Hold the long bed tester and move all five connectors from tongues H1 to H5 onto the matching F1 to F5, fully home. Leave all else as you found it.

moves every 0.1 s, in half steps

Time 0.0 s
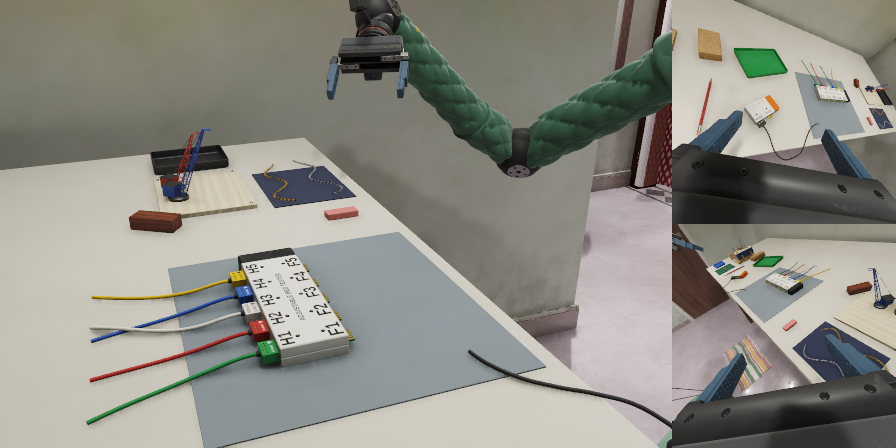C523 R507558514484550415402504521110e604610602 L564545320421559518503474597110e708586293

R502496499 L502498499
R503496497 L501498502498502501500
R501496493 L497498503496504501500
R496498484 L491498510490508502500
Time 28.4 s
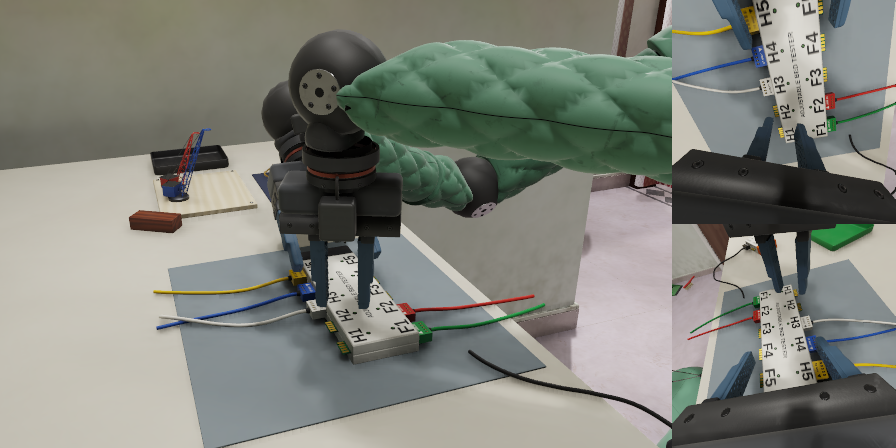C523 R495586411524564427405500468085e562605532 L495584384500600502598501479030e617533342

L478496487498608501500
R503496501 L483498496498608501500
L486502514498602501500
L487508531498590501500
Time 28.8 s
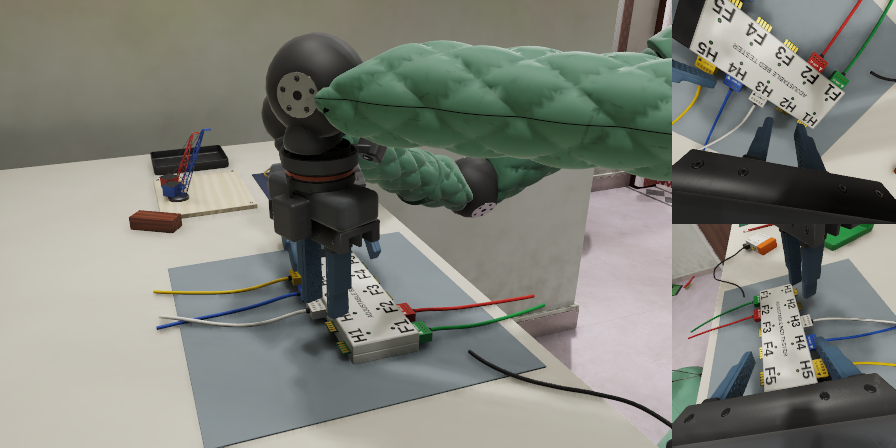C523 R495586412524564427405500468085e562605533 L491584385500600500557500418030e614531347

L486510546500570500500
L487512548500544500500
L490510540500522500500
L494506528
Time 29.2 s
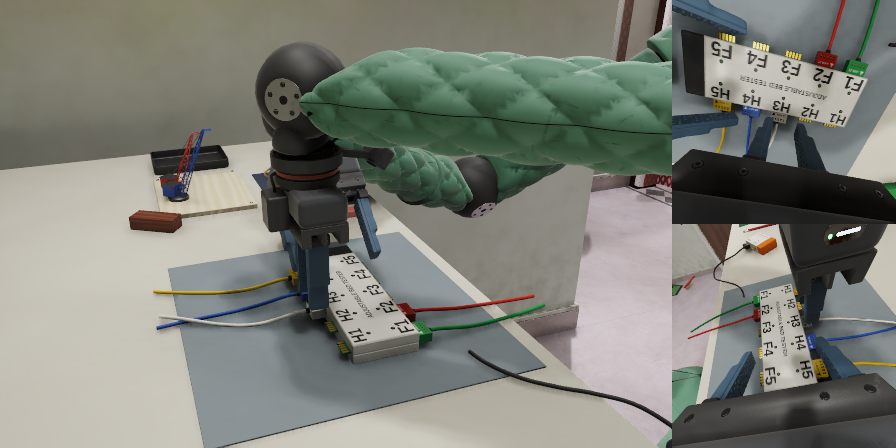C523 R495586412524564427405500468085e562605533 L488587394501600500531500405030e610532355

L500500515
hold
hold
R502496499
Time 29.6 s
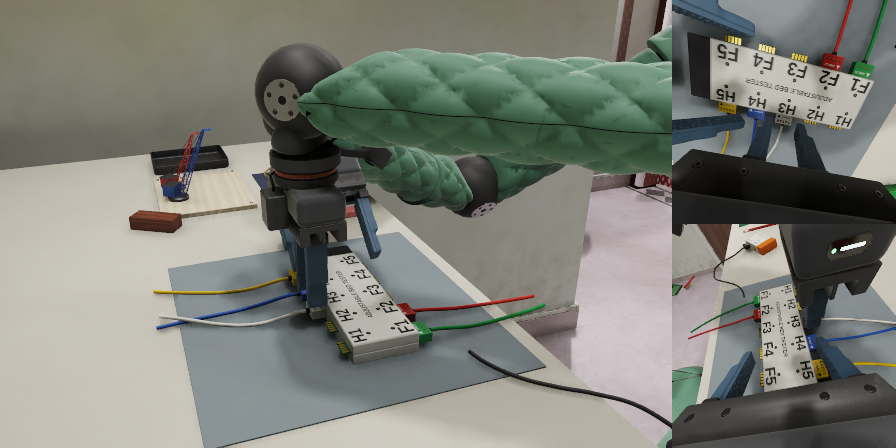C523 R495586412524564427405500468085e562605533 L488587395501600500531500405030e609532356

L502498499
R502500499 L502502499
R504502499 L503506501
R504508499500502500500 L504514500
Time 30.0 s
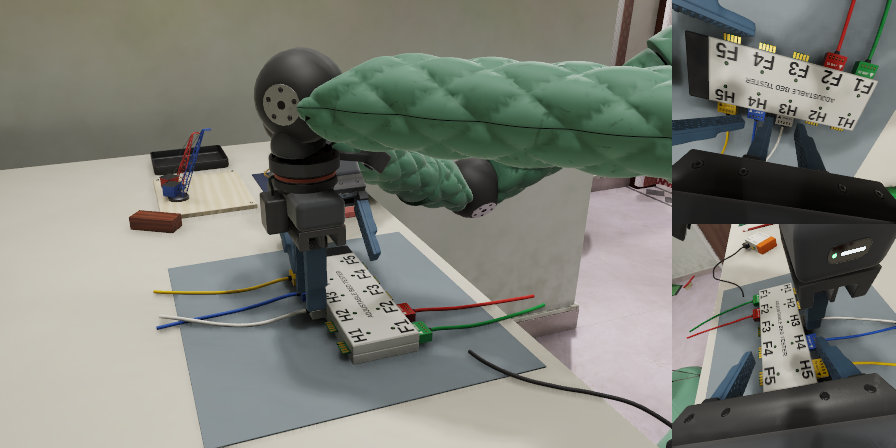C523 R495586412524564427405500468085e562605533 L488589395501600500531500405030e609533356

R504512499 L504520500
R503514501 L502522499
R503512501 L503518501
R502506499 L504510500
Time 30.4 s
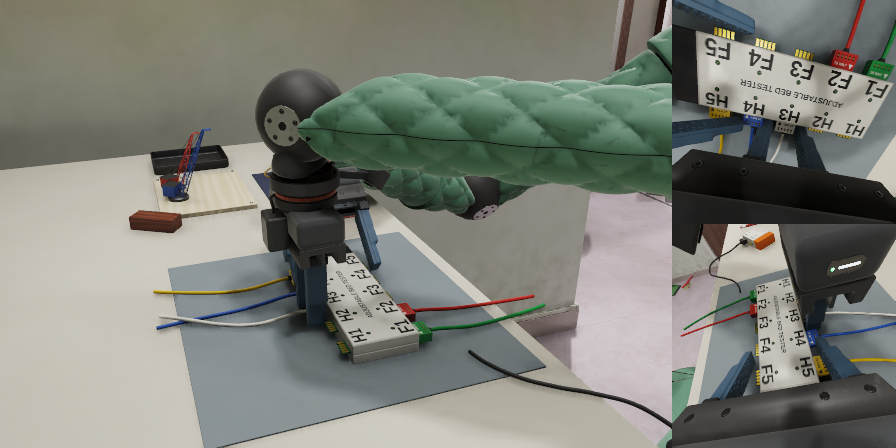C523 R495590412524564427405500469085e563606534 L488593395501600500531500405030e609535357

R504500499501500502460 L504502499501500502470
R504496499501500502460
R502496499500500500460
R502496499500500500460
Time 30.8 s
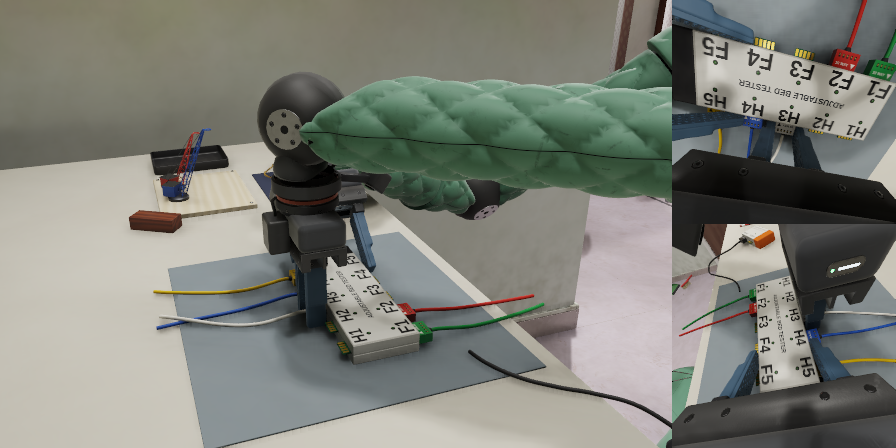C523 R495590411524564427405500469070e563606534 L488594395500600500531500405023e610536356

R502496499500500500490
R502496499500500500490
R502496499500500500490
L499496498
L492496497
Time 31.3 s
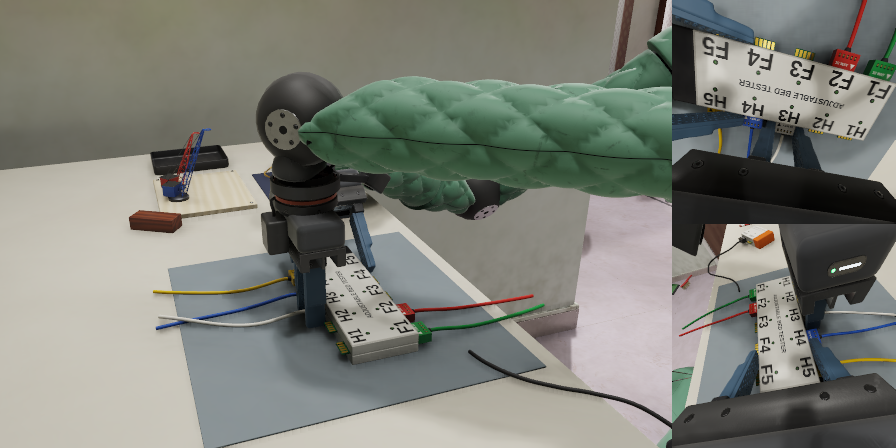C523 R495590411523564427405500469070e563606534 L487594395500600500531500405023e609536357

L484496493
L479496491
L479494491
L486488493
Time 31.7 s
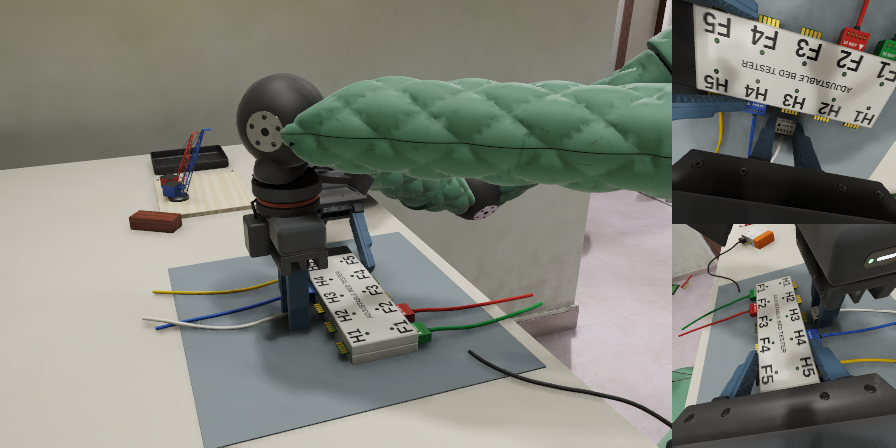C523 R495590411523564427405500469070e563606534 L483594394500600501531500405023e607535362

L496466491
L506444489498498501500
L514426486500484500500
L519420488500468500500
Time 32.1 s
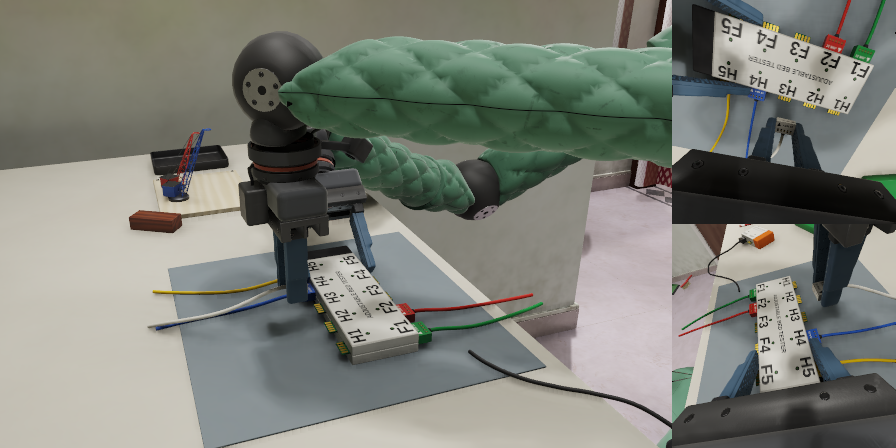C523 R495590411523564427405500469070e563606534 L483582391500600500539500408023e607530361

L529424491500442500500
L538432498500422500500
L546454503502410499500e510504477
L549472510502406499500e513512473
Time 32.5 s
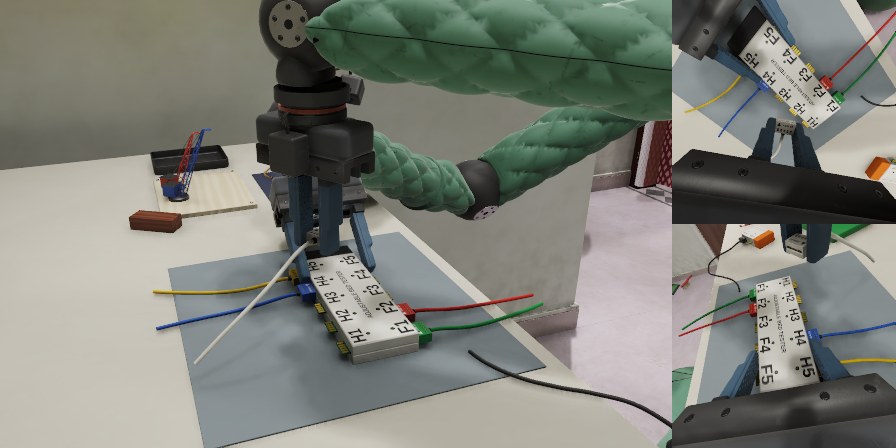C523 R495590411523564427405500469070e563607534 L491571391500600500582500443023e611525352

Re501500487 L551492514500406500500
R503496501 L552492516500406500500
L553502515502406499500
L552496516502404499500
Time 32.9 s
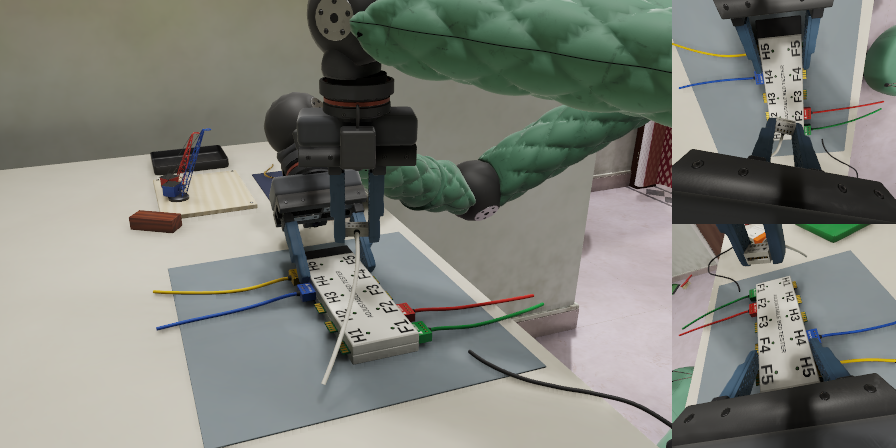C523 R495590412523564427405500469070e563607533 L501570394499600500600501508023e617527343

L554498517500402500500
L553496515500402500500
L552494516501402502500
R502496499 L547496516502402499500
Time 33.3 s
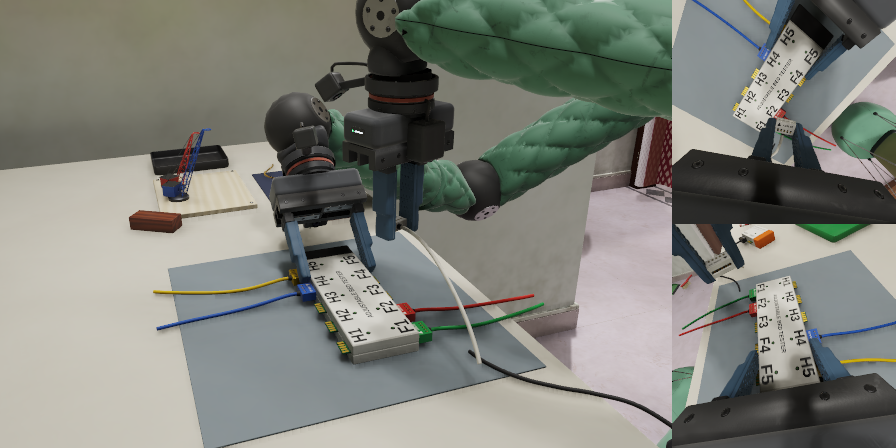C523 R495590412523564427405500469070e563607533 L512570398499600499570501572023e621529335

L543496515502398499500
L533502513502396499500
L519512514500396500500
L506528515500404500500
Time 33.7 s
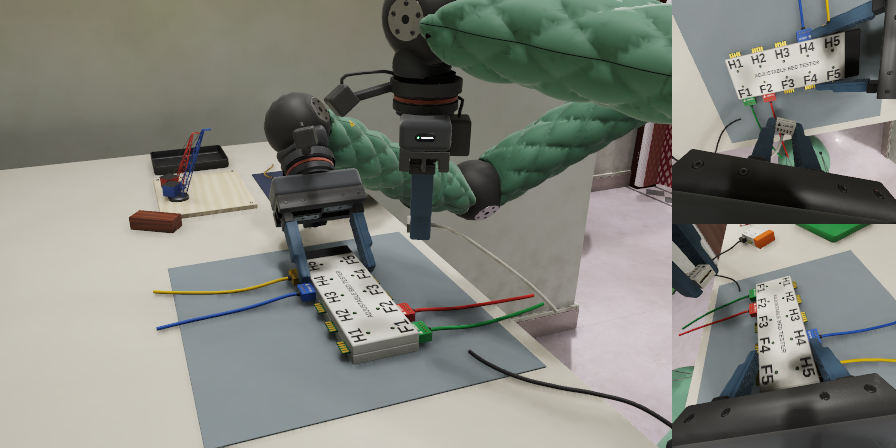C523 R495590412523564427405500469070e563607533 L517572401499600500503500600023e623531332

L497548514500424500500
L493566514501446502500
L492572512501472502500
L495568509501488502500
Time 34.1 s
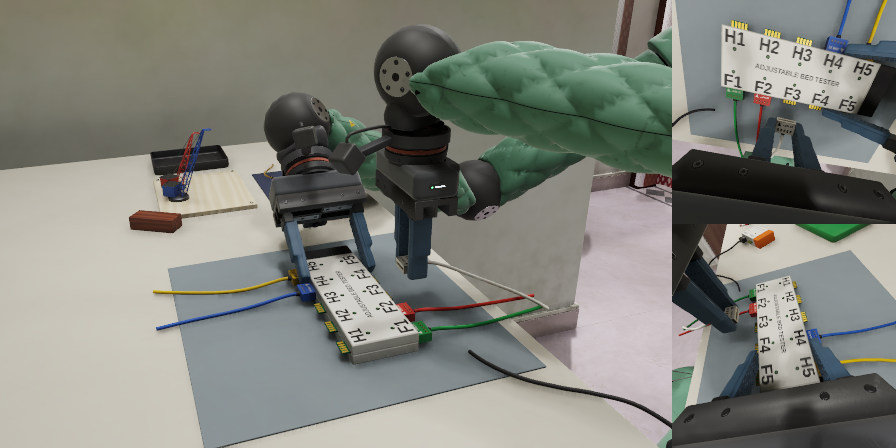C523 R495590412523564427405500469070e563607533 L515587404499600500470500595023e622538335

L497552503500496500500
L500534500
L499518498
L497508497
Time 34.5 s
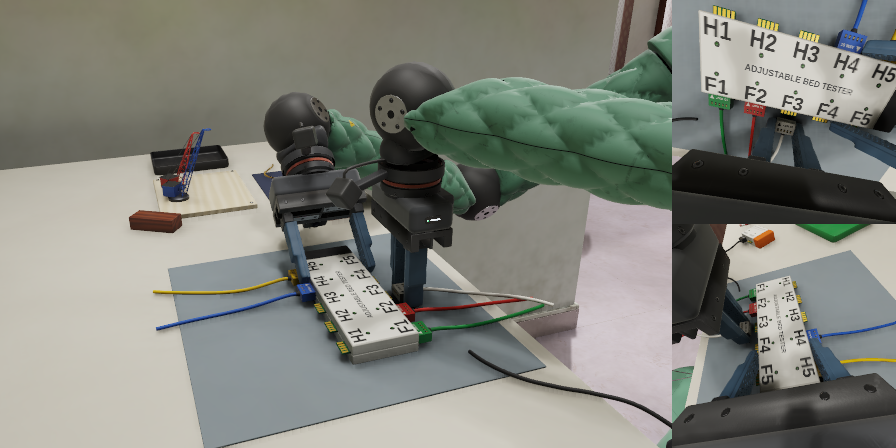C523 R495590412523564427405500469070e563607533 L514594404499600500469500595023e622543336

L497502497
L497498499
hold
L500496500
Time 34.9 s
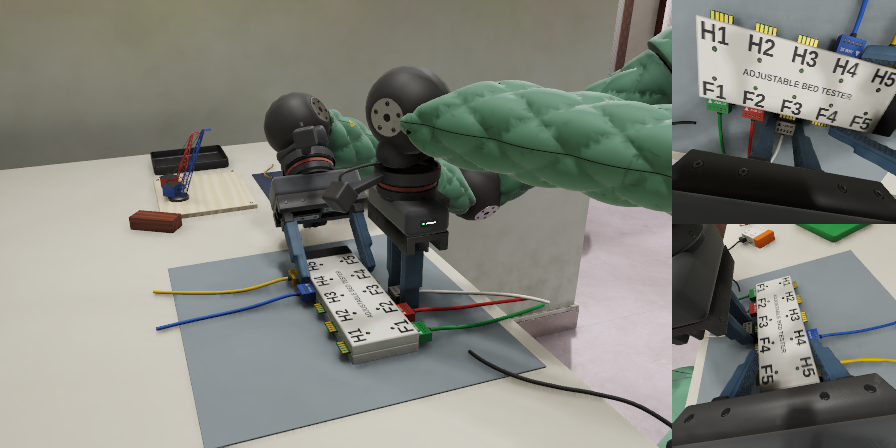C523 R495590412523564427405500469070e563607533 L513594404499600499469500595023e621543336

hold
hold
hold
L504496500500496500500
hold
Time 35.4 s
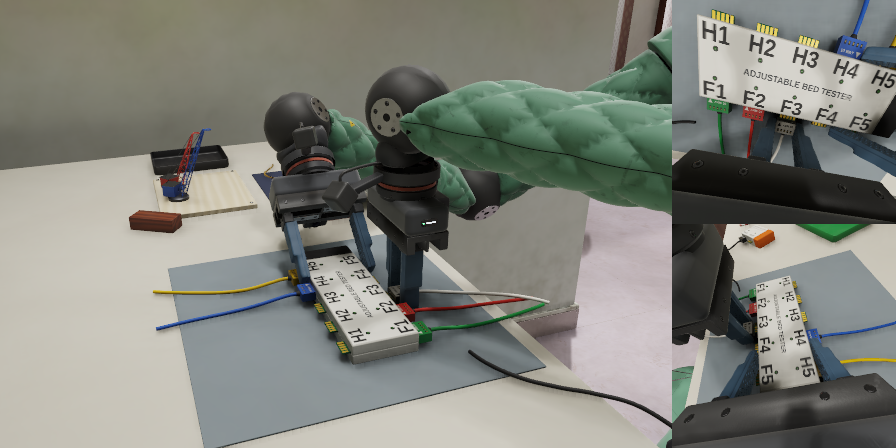C523 R495590412523564427405500469070e563607533 L513594404499600499467500595023e621543336

L502496499501496502500
L497496499
L495496498500500500500
R504496500 L492496497
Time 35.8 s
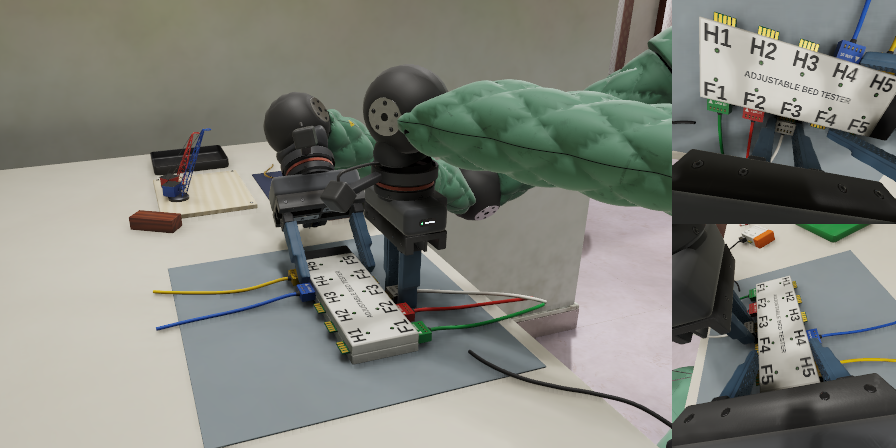C523 R495590412523564427405500469070e563607533 L512594403499600500467500594023e621543337

R507496501500498500500 L492498497
R509496501500496500500 L492498497
R512496502500492500500 L491498495
R513496501 L491498495
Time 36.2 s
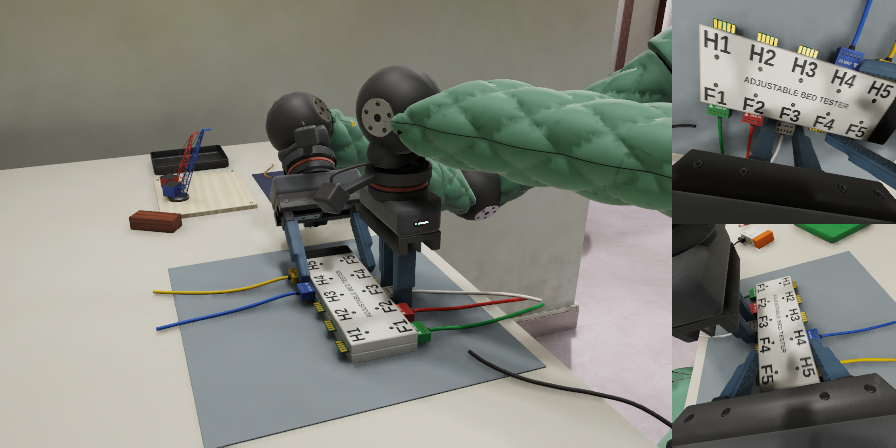C523 R495590412523564427405499469070e564607534 L511594403500600500467500594023e620543338

hold
hold
R508496499501494497500 L499498496
R506496498501496497500 L499498498
R504496499501500497500 L502498499
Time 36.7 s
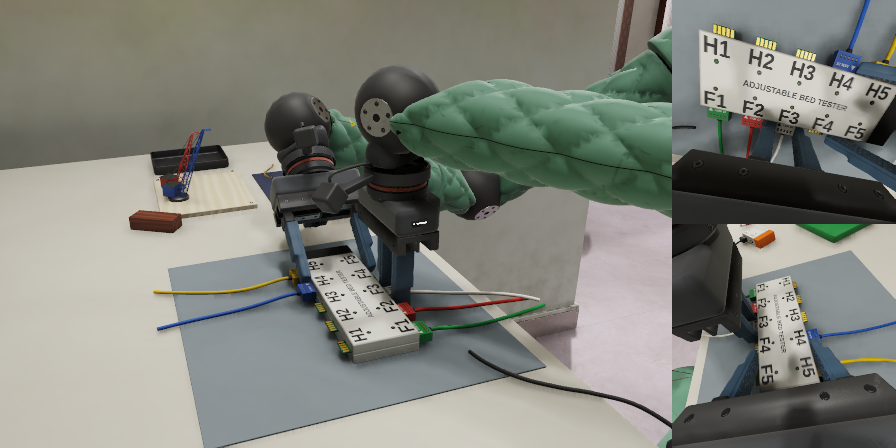C523 R495590412524564427405500469070e563607534 L511594403500600500467500594023e620542338

R501496497
R501496497500502500500
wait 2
R502496499500502500515 L504498500500500500510
L504498500500500500507
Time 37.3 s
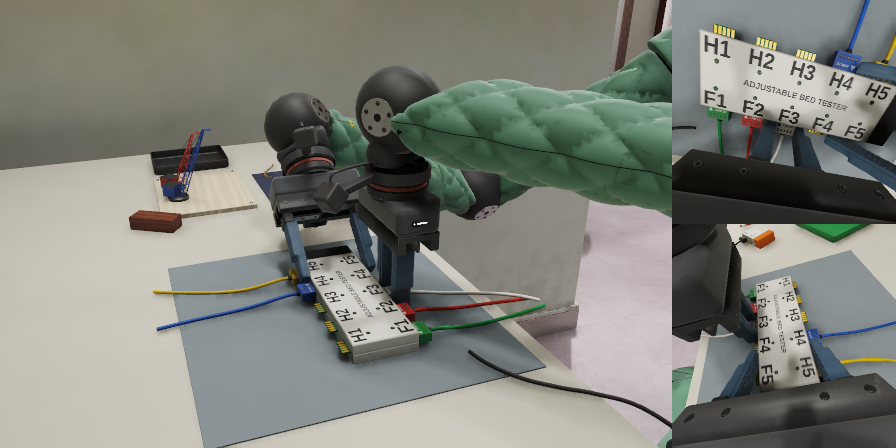C523 R495590412523564427405500469070e563607534 L511594403499600499467500594023e620542338

hold
hold
R502496499 L502494499
L502484499
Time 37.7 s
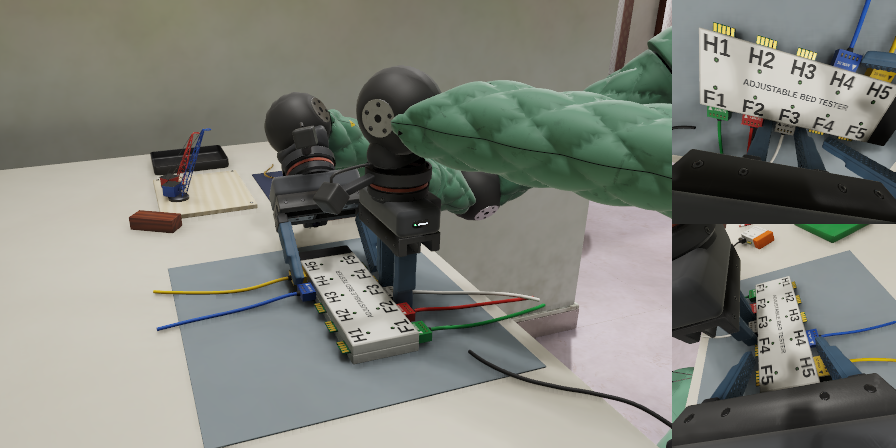C523 R495590412523564427405500470085e563607534 L511594403499600499467500594030e620543338

R502492499 L502474499
R504486499 L504462499500502500500
R504478500 L502454499500508500500
R501476504500498500500 L497456499500528500500
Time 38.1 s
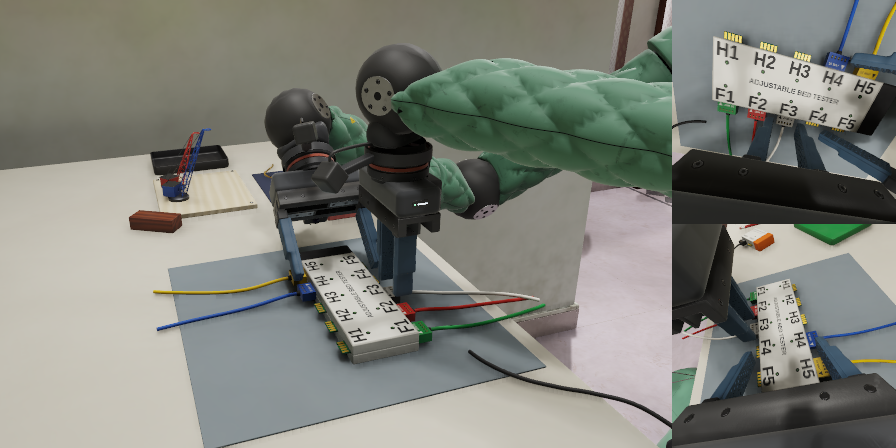C523 R495588411523564427405500470085e563606533 L511588403499600499469500595030e620539338

R499476509 L491468499500552500500
R498484516497500499500 L481482497501576502500
R496492521496500500500 L474490495501594502500
R493496526496500500500e505508502 L468496496500604500500
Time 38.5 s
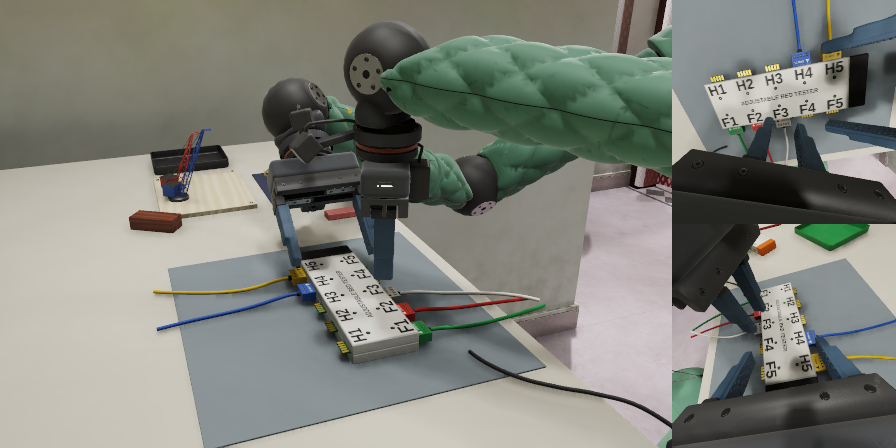C523 R494585415524563426405500469085e562605535 L507584402499600500519500598030e618536340

R492496529495500498500 L464496497500606500500
R492498529 L466496496501602502500
R494496528496500500500 L467496494501600502500
R493496526496500500500 L465496494499600503500
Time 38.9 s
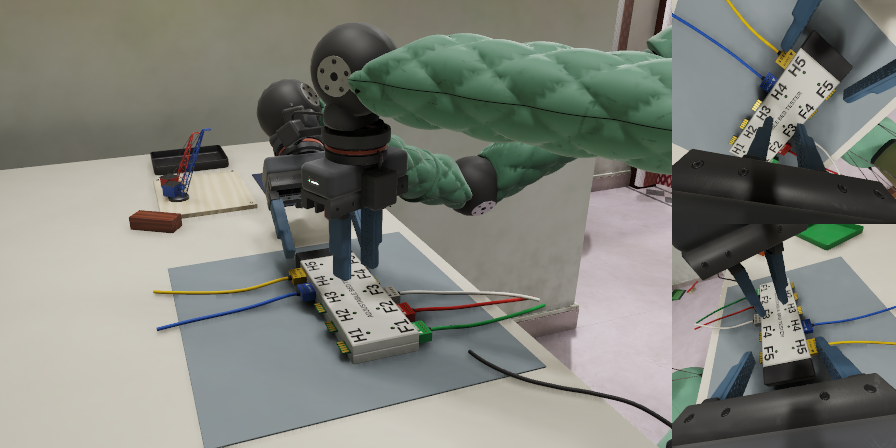C523 R492585421524560424405500469085e564606539 L499584402499600501581500559030e615534346

R495498526495500498500 L464496495499600503500
R496498521 L466496496498600501500
R498498516497500499500 L470496495498598501500
R497496510 L471496497500600500500
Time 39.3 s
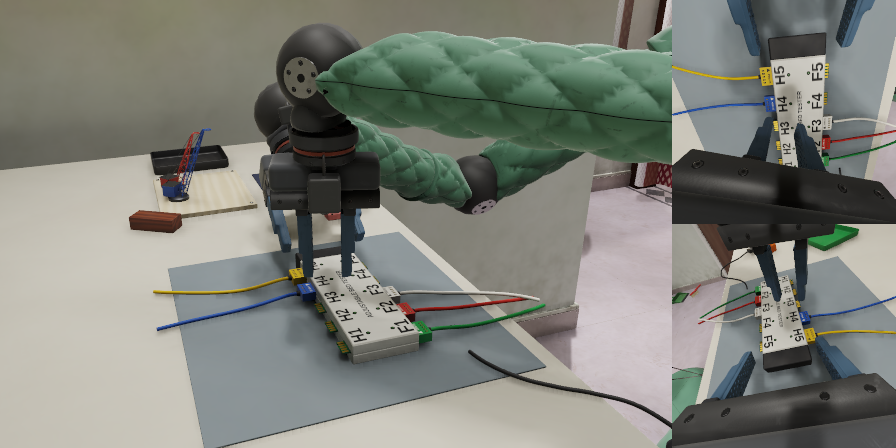C523 R491586425525558422405500469085e565607542 L491584401500600501600500491030e610531354

R500496504 L477496496500602500500
R503494501 L482498499499604503500
L487500501499602503500
L493506509498596501500
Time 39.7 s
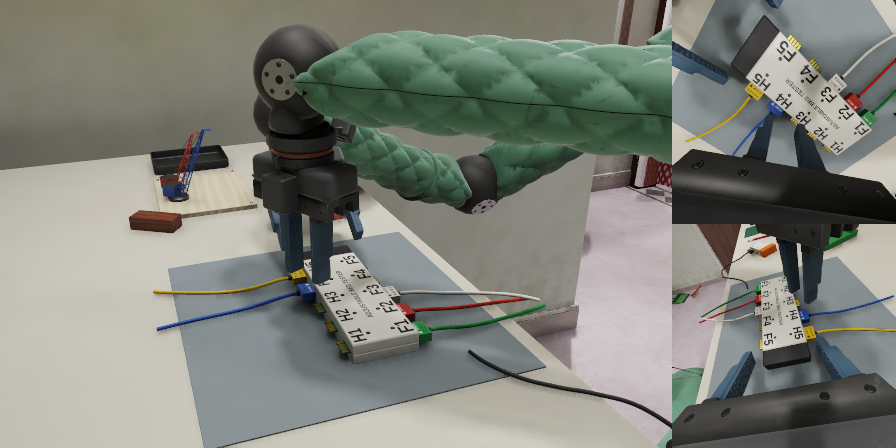C523 R491586426525557422405500469085e565607542 L487584400500600501573501432030e608530359

L496510517500574500500
L496512517500552500500
L497510514500528500500
L501506513498510501500
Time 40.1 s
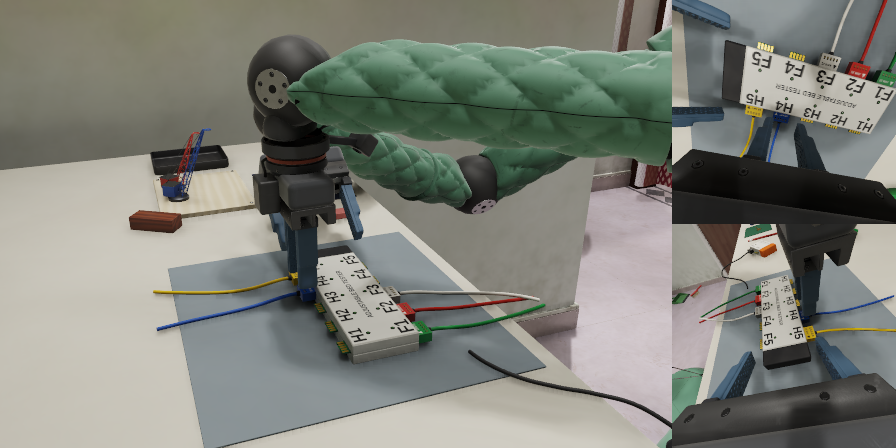C523 R491586426525557422405500469085e565607542 L485587404500600500532500405030e606531363

L503502507
L503498503
hold
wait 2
R502500499 L502500499
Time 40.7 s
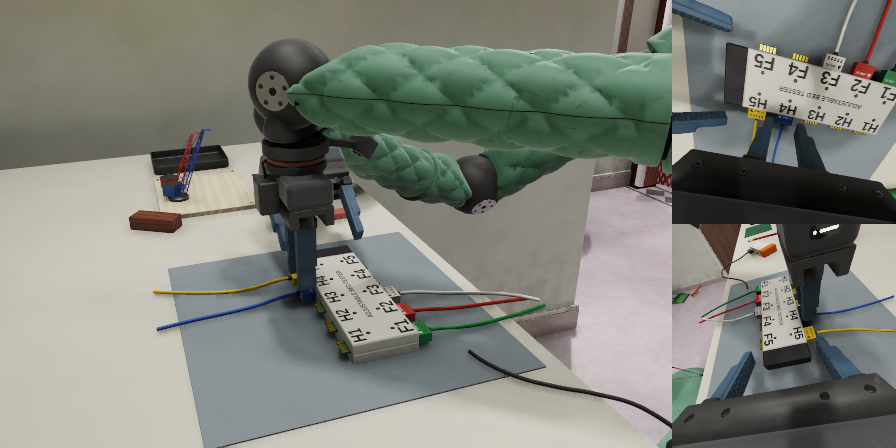C523 R491586426525557422405500469085e565607542 L485588405500600500531500405030e606532364

R503506501 L502506499
R503516501 L504516500
R503522501 L504522500
R502522499 L504522499
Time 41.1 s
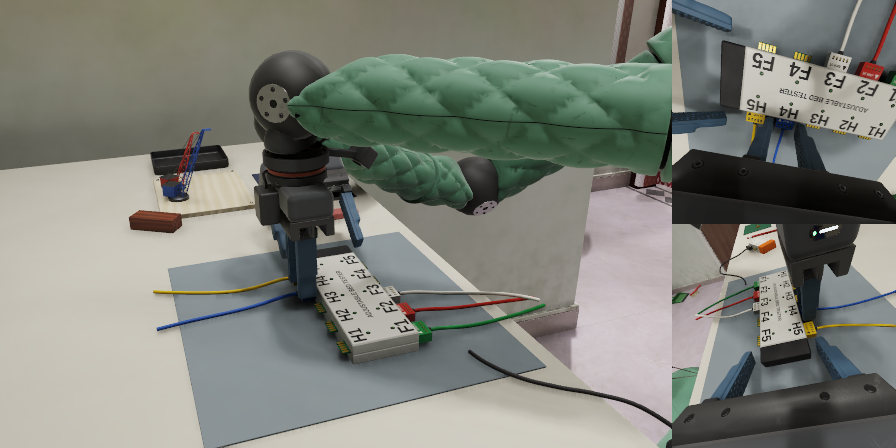C523 R491589426525557422405500469085e566608543 L485591405500600500531500405030e606533364

R502516499 L504516499
R504508499 L504508499
R504500499500500500460 L504500499500500500470
R502496499500500500460
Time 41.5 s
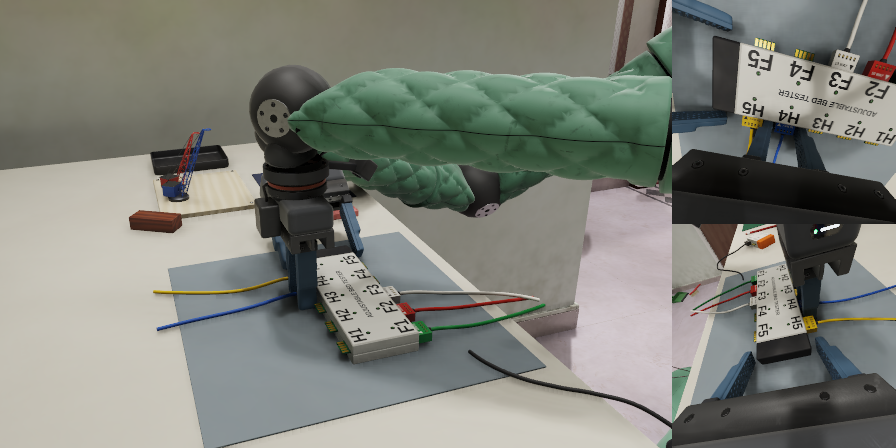C523 R491592426525557422405500469078e567609543 L485594405500600500531500405030e606535365

R502496499500500500460
R503496501501502502490
R503496501501502502490e500504485 L502498499
R502496499500500500490e500504483 L497498497
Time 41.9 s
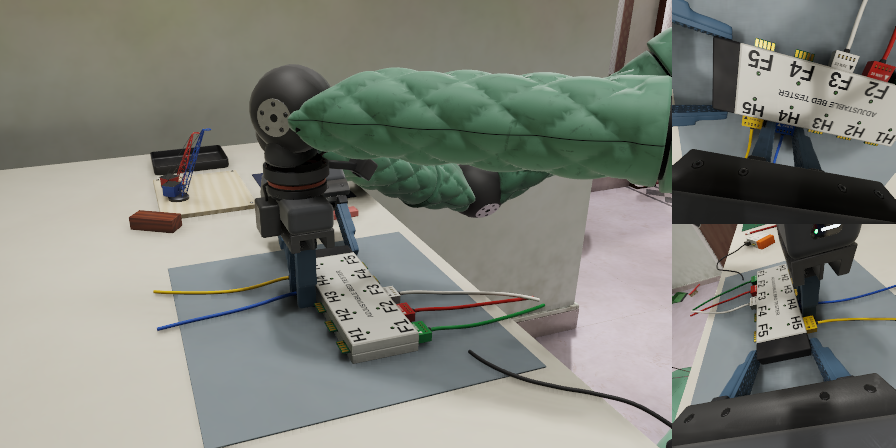C523 R491592426525557422405500470070e567610543 L485594405500600500531500405023e606535365

R502496499500500500500 L491498495
L484498491501500502500
L479496491
R503496501 L482494492
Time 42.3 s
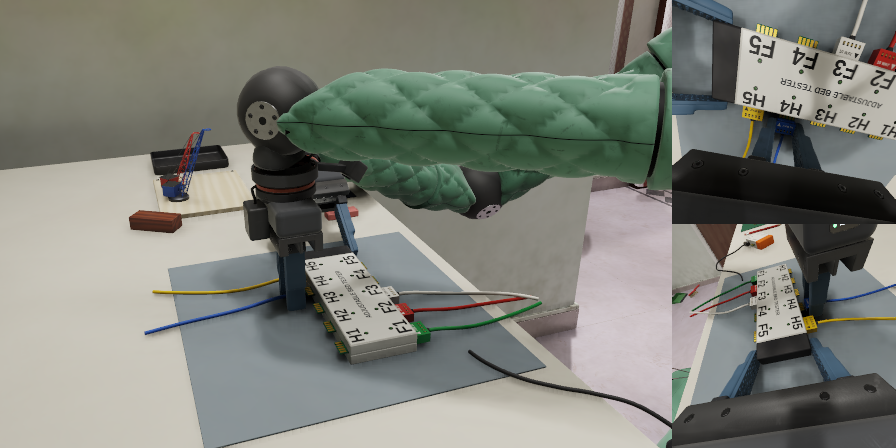C523 R491592426525557422405500470070e567610542 L481594404500600500531500405023e604535369

L490486496
L495464498
L502442499500496500500
L509426501500484500500
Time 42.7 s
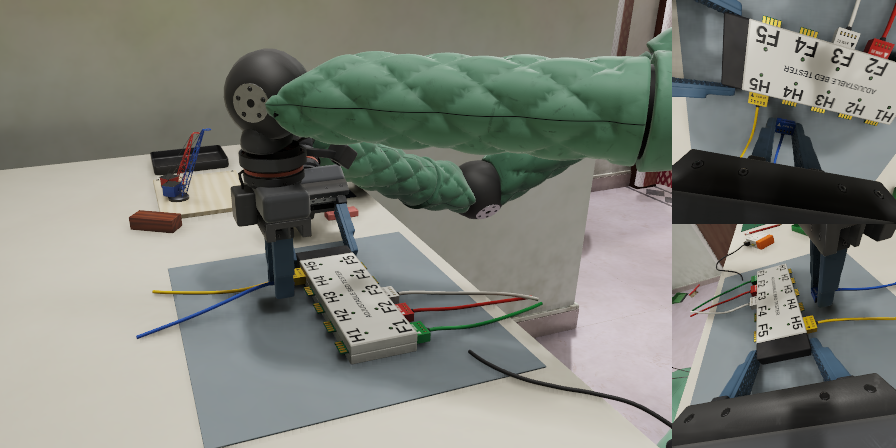C523 R491592426525557422405500470070e567610542 L479588403500600500532500405023e603531372

L516420502500466500500
L525422507500440500500
L535434512500420500500
L544456513500410500500
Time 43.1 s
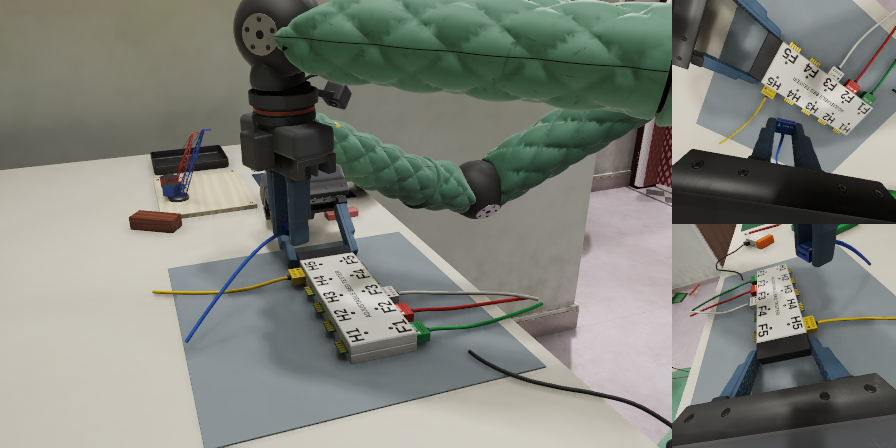C523 R491592426525557422405500470070e567610542 L483573404500600500566500425023e605524366

L549478515500406500500e511510474
L551492514502406499500e509522475
L553496515503404501500
L553496515500404500500
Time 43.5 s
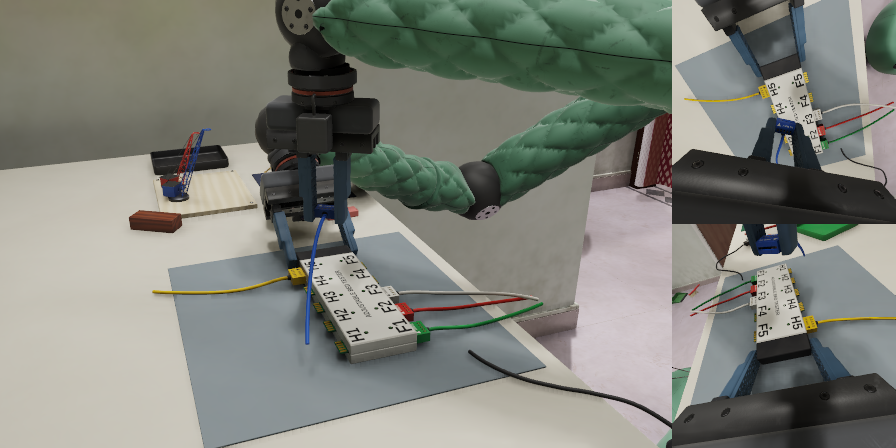C523 R491592426525557422405500470070e567611542 L493571408499600500599501484023e610525355

L552494516500404500500
L554498517502402499500
L553498515502402499500
L552498516502402499500
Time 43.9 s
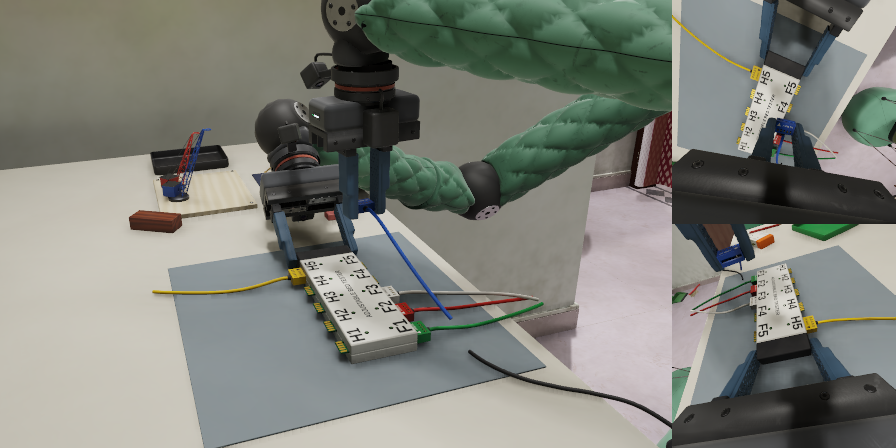C523 R491592426525557422405500470070e567610542 L503570411499600500590501544023e614525347

L547496516500400500500e507522486
L541496512500400500500e506524489
L532502509501398502500e502518495
L521516504500398500500
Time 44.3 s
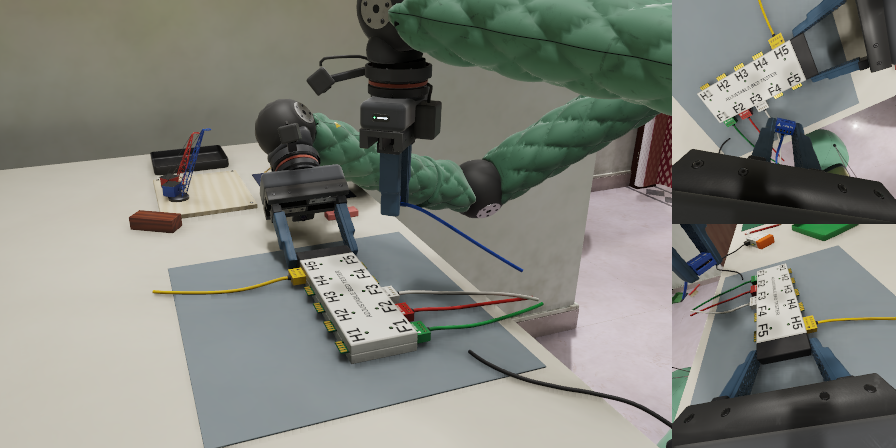C523 R491592426525557422405500470070e567610542 L512571414499600499529501596023e617528342

L509528501502404499500
L502550499502424499500
L499566498501450502500
L499574498501474502500
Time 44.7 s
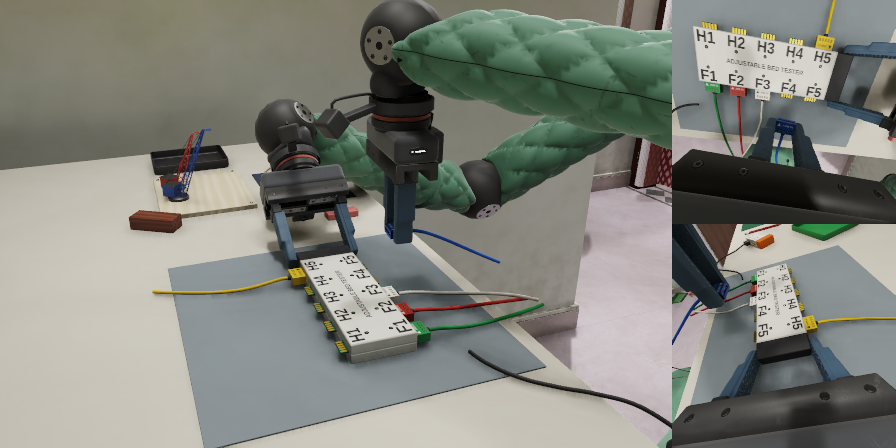C523 R491592426525557422405500470070e567610542 L513579414499600500477500597023e617534342

L497564497500490500500
L499552498500496500500
L499532498
L499516496
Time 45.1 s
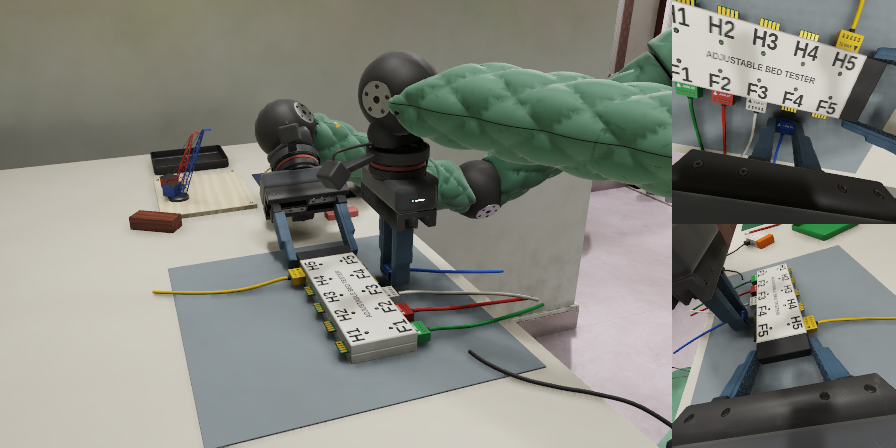C523 R491592426525557422405500470070e567610542 L512593414499600500469500595023e617540342

L497506497
L497500499
L497498499
hold
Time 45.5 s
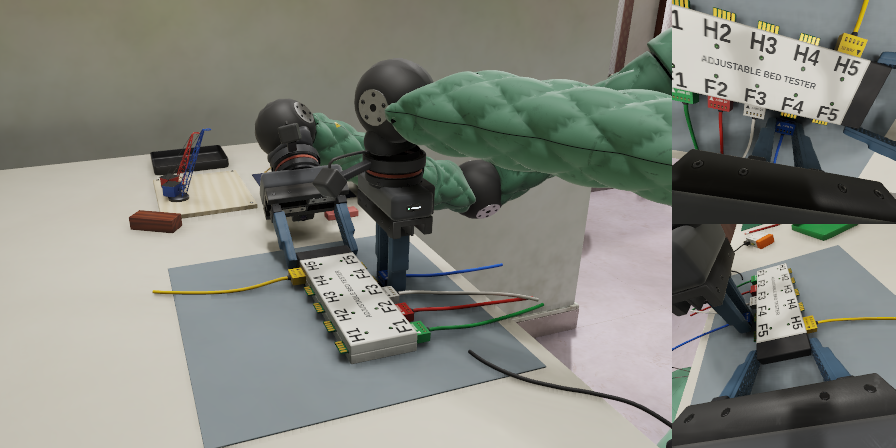C523 R491592426525558422405500470070e567610542 L511594413499600500469500595023e617540343

hold
L502496499
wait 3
L503496501500498500500
L500496500
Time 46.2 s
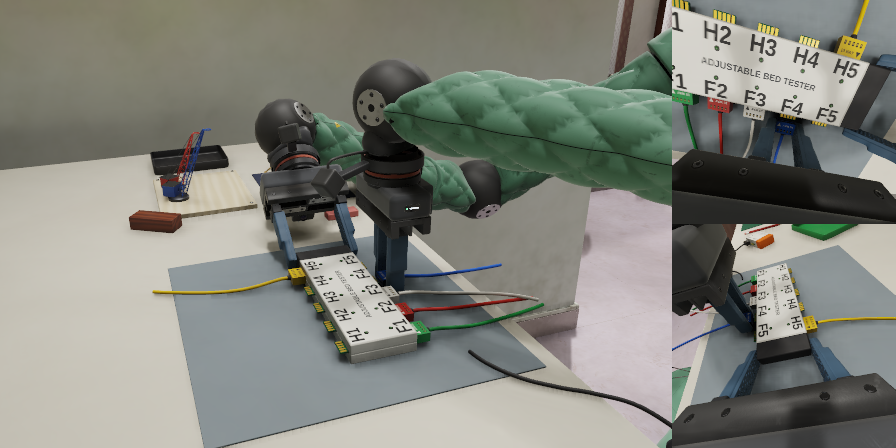C523 R491592426525558422405500470070e567610542 L510594413499600500468500595023e617540343

L498496501500498500500
L497496499
L497498497
R504496500498498501500 L494498496
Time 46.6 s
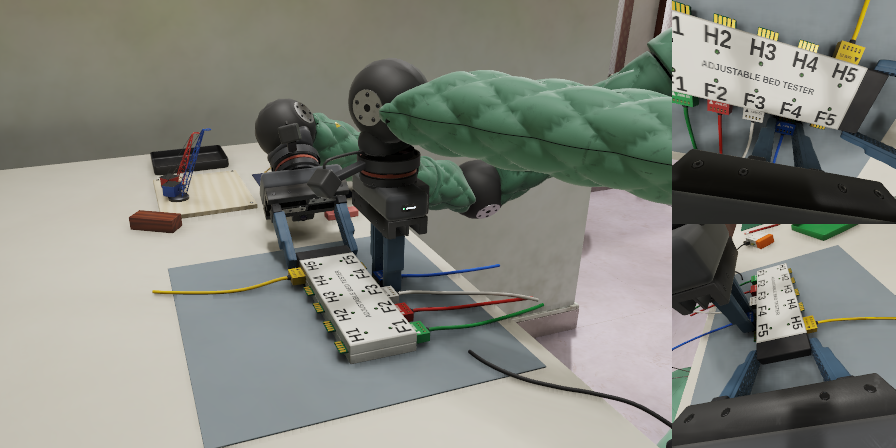C523 R490592426525558422405500470070e567610542 L509594413499600500468500595023e616540344

R506496500498496501500 L492498497
R509496501500494500500 L490498496
R512496502500490500500 L490498496
R513496501
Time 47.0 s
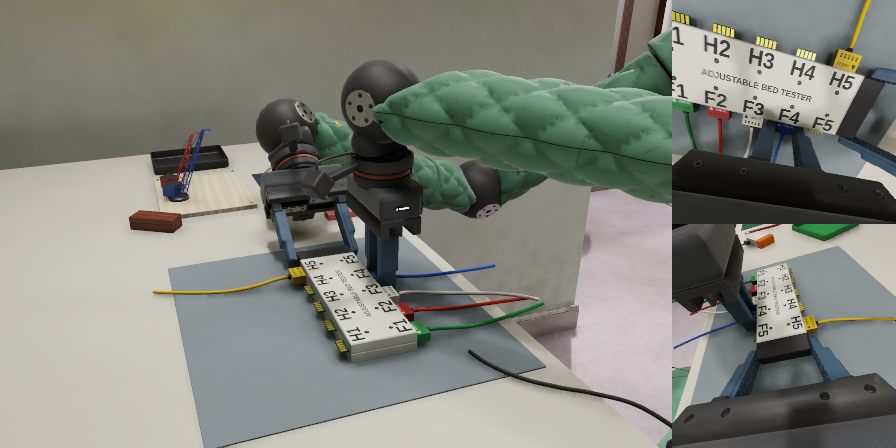C523 R491592426524558422405499470070e567610543 L508594413500600500468500595023e616540345

R513496501499490498500
hold
R508496499500494500500
R506496498500496500500 L499498498
R503496497500498500500 L501498497
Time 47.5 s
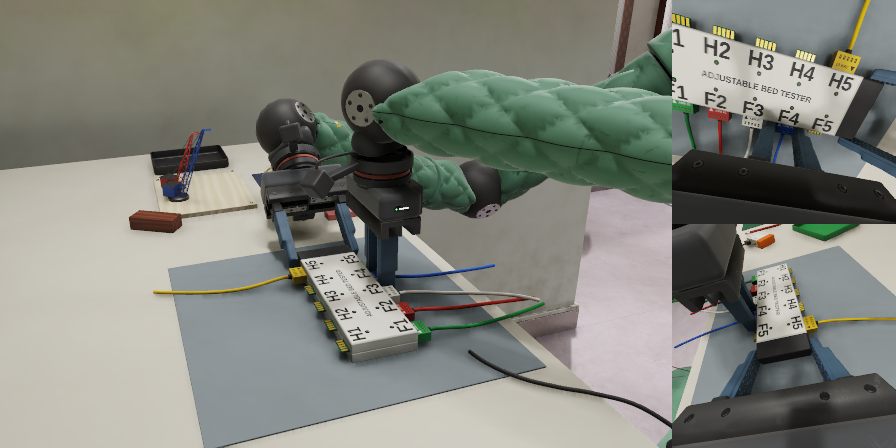C523 R491592426525557422405500469070e567610543 L507594413500600500468500595023e616540345

R501496497500500500500
R501496497500502500500 L502498499
R501496497
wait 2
L504498499500500500510
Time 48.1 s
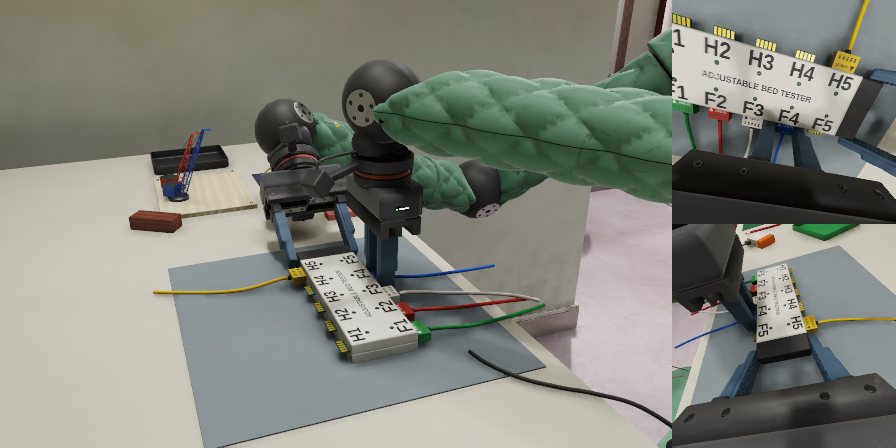C523 R491592426525557422405500469070e567610542 L507594412499600500468500595023e616540345

L504498499500500500507
hold
hold
L503490501
